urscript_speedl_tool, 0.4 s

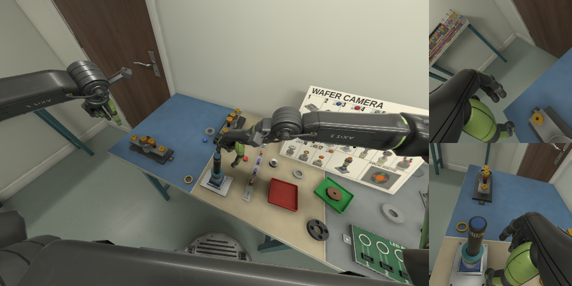R 41 415 275, -25 94 -23, -70 -1 71, 34, tips 15 13 124, 15 81 125, 6 44 73, -10 41 63, -22 40 57. L -389 370 424, 0 100 0, 81 0 -59, 41, tips 15 -19 124, 24 -74 125, 6 -75 125, -10 -40 66, -22 -39 60. Base. Head 6 50. Camera 544, 0 77 64, 100 0 0

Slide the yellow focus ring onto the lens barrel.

speedl(in_tool([-0.016, 0.001, -0.022, -0.01, -0.11, -0.01]), a=5) # right
rq_move(162) # right
set_thumb([0.000, 0.000, 0.000]) # right
set_index([0.000, 0.000, 0.000]) # right
set_middle([0.000, 0.000, 0.000]) # right
set_ring([0.000, 0.000, 0.005]) # right
set_little([0.000, -0.001, 0.004]) # right
speedl(in_tool([0.000, 0.000, 0.000, 0.00, 0.00, 0.00]), a=5) # left
rq_move(147) # left
set_thumb([0.000, 0.000, 0.000]) # left
set_index([0.000, 0.000, 0.000]) # left
set_middle([0.000, 0.000, 0.000]) # left
set_ring([0.000, 0.000, 0.000]) # left
set_little([0.000, 0.000, 0.000]) # left
set_base([0.000, 0.000, 0.000])
set_head([0.00, 0.00])
